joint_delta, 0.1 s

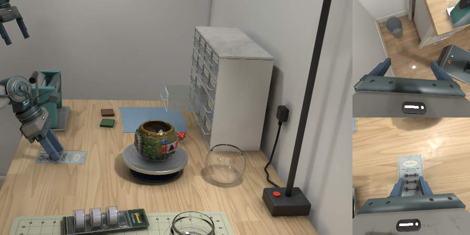R joints -18 2 114 -21 -76 51, 393 -327 17, 33 -37 -87, -75 -67 0, 42. L joints 36 14 72 37 -99 113, 704 288 177, 17 -40 -90, -93 -37 -1, 110. Torso joints 840. Camera -300 -1219 614, 75 53 -39, 60 -80 7

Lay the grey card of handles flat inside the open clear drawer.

R500502502502497499496
